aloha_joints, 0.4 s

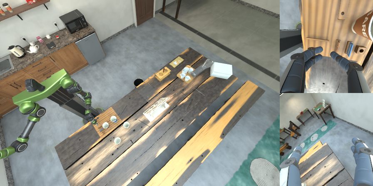R joints 58 72 87 78 -95 107, 578 -658 825, 84 -20 -51, -42 -83 -37, 126, tips 0 -75 146, 12 74 147, -12 74 147. L joints -21 -17 122 -12 -74 -158, 373 123 143, -12 0 -99, 99 1 -12, 19, tips 0 19 146, 12 -18 146, -12 -17 146. Torso joints 731. Base. Camera 1160 459 1850, -39 24 -89, 63 78 -6
[-0.369, -0.297, 2.125, -0.211, -1.289, -2.755, 0.15, 0.000, 0.019, 0.146, 0.012, -0.018, 0.146, -0.012, -0.017, 0.146, 1.014, 1.248, 1.518, 1.365, -1.655, 1.866, 1.00, 0.000, -0.075, 0.146, 0.012, 0.074, 0.147, -0.012, 0.074, 0.147, 0.731, 0.000, 0.000, 0.000]

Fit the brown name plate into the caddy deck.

[-0.375, -0.191, 1.905, -0.215, -1.175, -2.738, 0.16, 0.000, 0.019, 0.145, 0.012, -0.018, 0.146, -0.012, -0.018, 0.146, 1.015, 1.248, 1.521, 1.366, -1.656, 1.868, 1.00, 0.000, -0.075, 0.146, 0.012, 0.074, 0.147, -0.012, 0.074, 0.147, 0.731, 0.000, 0.000, 0.000]
